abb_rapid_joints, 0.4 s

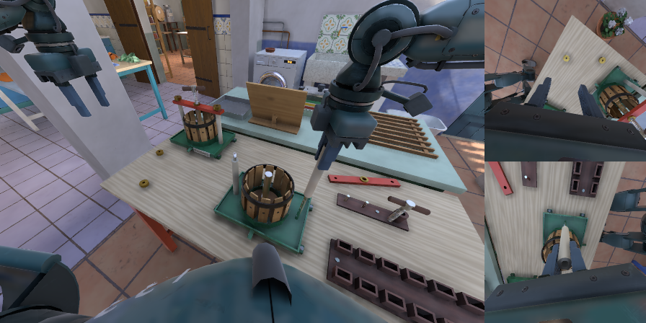R joints 129 37 -109 112 -60 84 -21, 382 -127 279, 0 -1 -100, -100 0 0, 19. L joints 125 61 -107 76 -78 109 -76, 468 443 327, -2 1 -100, 100 0 -2, 53. Torso joints 336. Base. Head 7 43. Camera 112 10 509, 73 9 -68, 12 -99 0
T_ROB_R: MoveAbsJ [128.8,36.5,-109.4,112.2,-60.0,84.4,-21.4], vmax, fine, tool0;
T_ROB_R: g_MoveTo 18.7;
T_ROB_L: MoveAbsJ [124.7,61.1,-106.8,75.5,-77.7,108.7,-76.3], vmax, fine, tool0;
T_ROB_L: g_MoveTo 53.1;
Set_torso [335.6];
Set_base [0.0,0.0,0.0];
Set_head [7.1,42.9];

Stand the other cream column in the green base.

T_ROB_R: MoveAbsJ [121.9,36.6,-113.9,117.0,-68.9,76.4,-17.6], vmax, fine, tool0;
T_ROB_R: g_MoveTo 0.1;
T_ROB_L: MoveAbsJ [124.6,61.2,-106.8,75.7,-77.7,108.6,-76.2], vmax, fine, tool0;
Set_torso [336.5];
Set_base [0.1,0.2,0.0];
